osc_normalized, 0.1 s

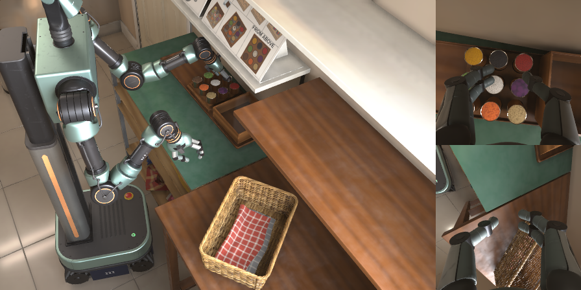R 428 -249 172, 43 7 -90, 90 0 43, 33, tips 0 -26 145, 12 25 147, -12 25 146. L 660 234 118, 45 21 -87, 42 -91 0, 47, tips 0 33 146, 12 -32 147, -12 -32 147. Base. Camera 247 -1308 1484, 16 63 -76, 97 -22 3

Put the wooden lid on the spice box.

[-0.001, 0.006, 0.002, 0.000, 0.000, 0.000, 0.47, 0.000, 0.000, 0.000, 0.000, 0.000, 0.000, 0.000, 0.000, 0.000, -0.001, 0.008, -0.001, 0.000, 0.000, 0.000, 0.25, 0.000, 0.000, 0.000, 0.000, 0.000, 0.000, 0.000, 0.000, 0.000, 0.006, -0.021, -0.018]
